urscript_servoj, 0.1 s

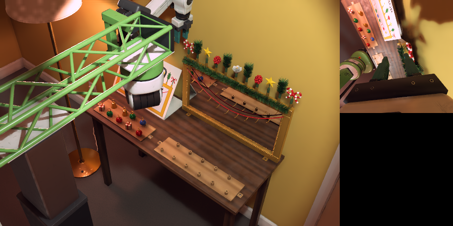R joints -58 82 65 62 -65 -104 99, 888 291 499, 5 8 -99, 99 -12 4, 43. Torso joints 596. Base. Camera -389 -743 1545, 55 48 -69, 65 -76 0
servoj([-1.0086, 1.4290, 1.1321, 1.0734, -1.1375, -1.8199, 1.7350])
rq_move(139)
set_torso([0.596])
set_base([0.000, 0.000, 0.0000])

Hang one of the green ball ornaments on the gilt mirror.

servoj([-1.2078, 1.4123, 1.2440, 1.4134, -1.1581, -1.7517, 1.7296])
set_base([0.000, 0.000, 0.0001])
